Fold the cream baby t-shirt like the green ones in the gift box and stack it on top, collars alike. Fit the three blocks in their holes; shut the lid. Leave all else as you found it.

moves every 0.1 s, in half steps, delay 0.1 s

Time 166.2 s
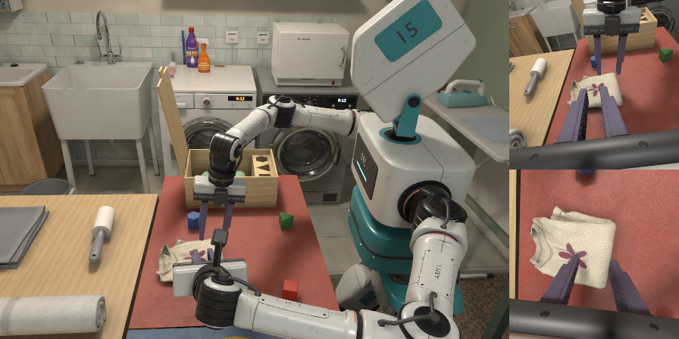C530 R476674458487599493598514517049e519610530 L477646412479543588598504522020e565623345

R519514492506498498500 L525484488518504499500
R514512495506498498500 L521486490514504499500
R508506495 L511492493
hold
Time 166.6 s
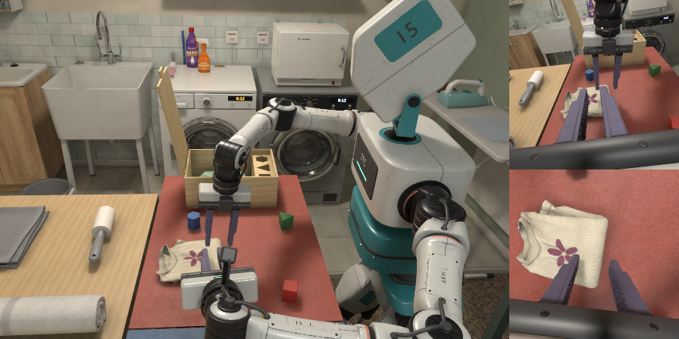C530 R480677456489599498597511519049e520610526 L482643409481532593598500520020e570625343

L500500500
L500502502502500500500
R500500500
L500500500
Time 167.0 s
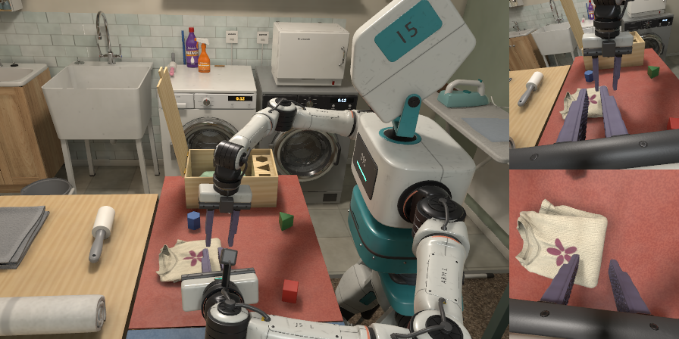C530 R480677456489599498597511519049e520610525 L482643409482531593598500519020e570625343

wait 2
R500502500
R498508500
R498512500
R498512500
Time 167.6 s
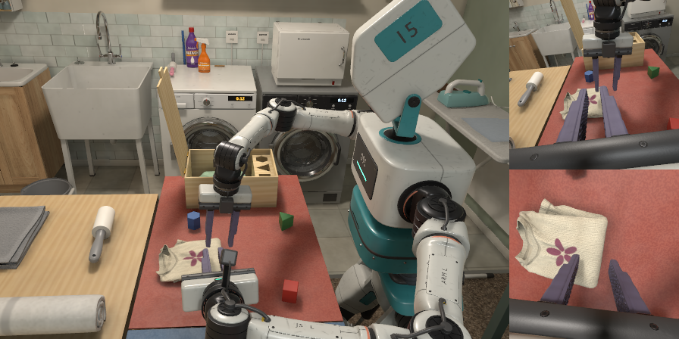C530 R480678456489599498597511519049e520611525 L482643409482531593598500519020e570625343

R498510500
R498510500
R498512500
R498512500
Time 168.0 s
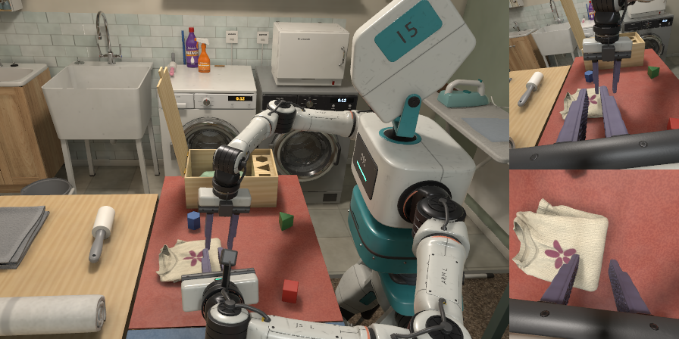C530 R480680456489599498598511519049e519612525 L482643409481531593598500519020e570625343

R498510500500500498500
R500510500
R500512500
R500512500
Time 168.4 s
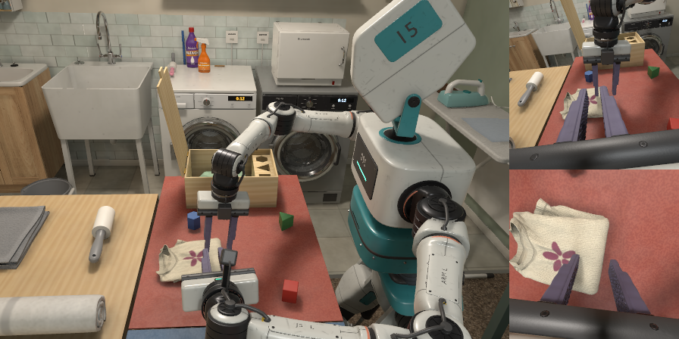C530 R480682456490600498598510519049e519614525 L482643409481531593598500519020e570625343

R500512500
R500512500
R500510500
R500510500
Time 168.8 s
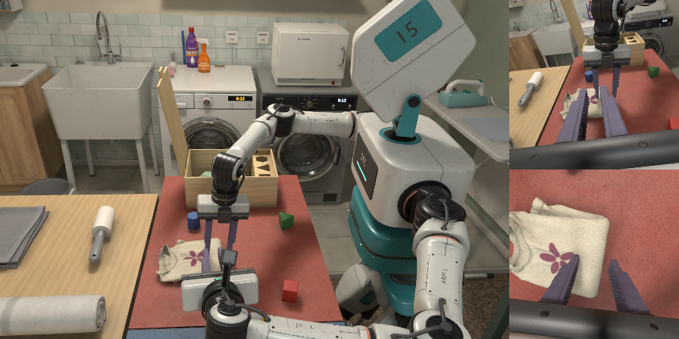C530 R480685456490600498598510519049e519615525 L482643409482531593598500519020e570625343

R500512500
R500512500
R500512500
R500512500
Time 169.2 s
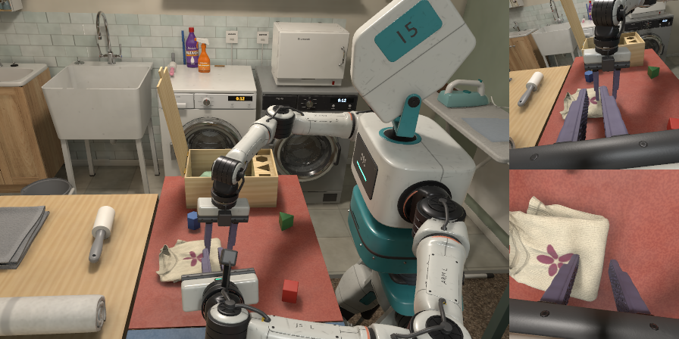C530 R480688456490600498598510519049e519616525 L482643409482531593598500519020e570625343

R500510500
R500510500
R500512500
R500512500
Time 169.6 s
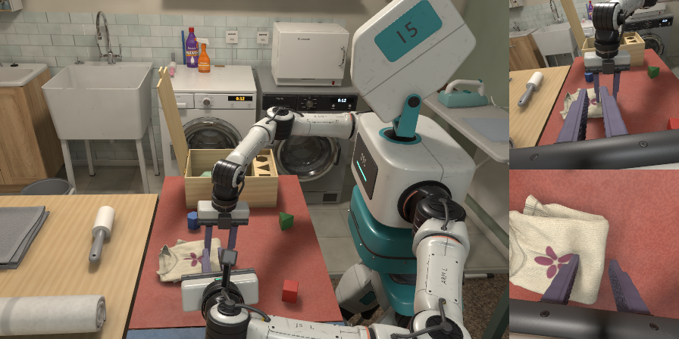C530 R480690456490600498598510519049e519617525 L482643409482531593598500519020e570625343

R500510500
R500508500
hold
R500500500
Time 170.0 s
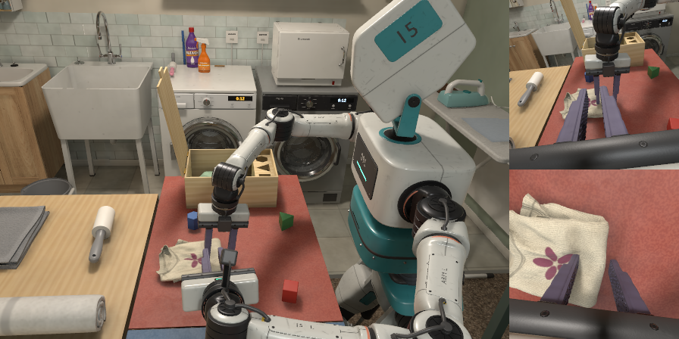C530 R479692456490599498598510519049e519618525 L482643409481531593598500519020e570625343

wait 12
R500502500
hold
R500504500
hold
hold
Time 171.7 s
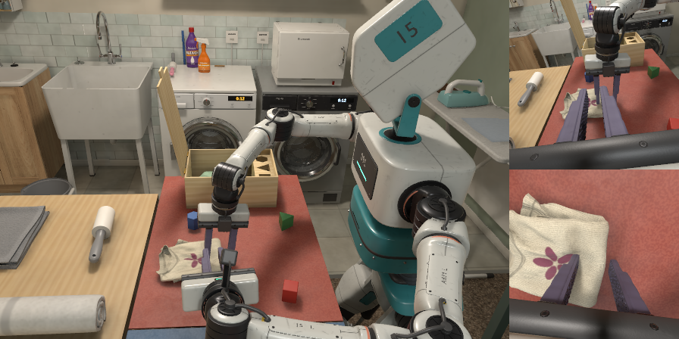C530 R479692456490599498598510519049e519618525 L482643409482531593598500519020e570625343

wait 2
R500502500500500500460
R500502500500500500460
R500502500502500500460
hold
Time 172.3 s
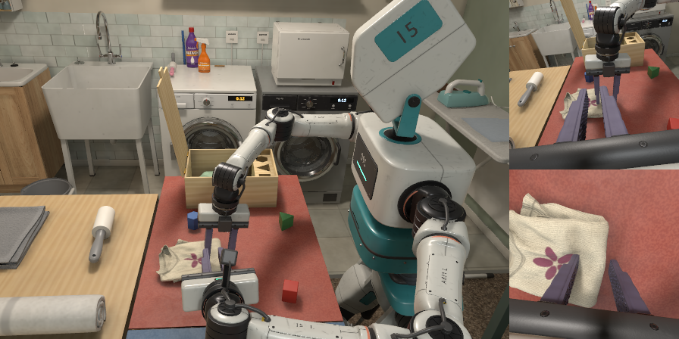C530 R479692456490599498598511519049e519618525 L482643409482531593598500519020e570625343

R500502500500500498460
R502504500500500498490
R502504502500500498495
hold
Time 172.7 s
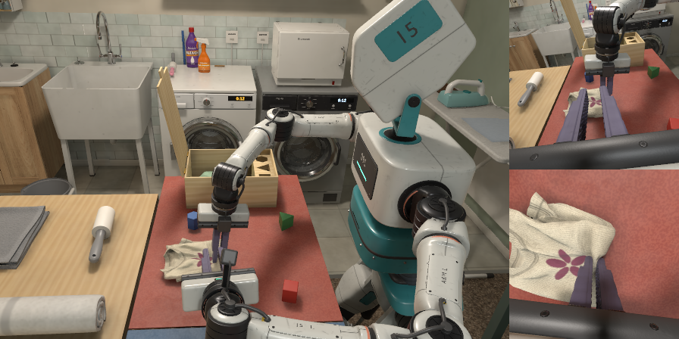C530 R479692456490599498598510519007e519618525 L482643409481531593598500519020e570625343

R500506500
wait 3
R502504500
hold
hold
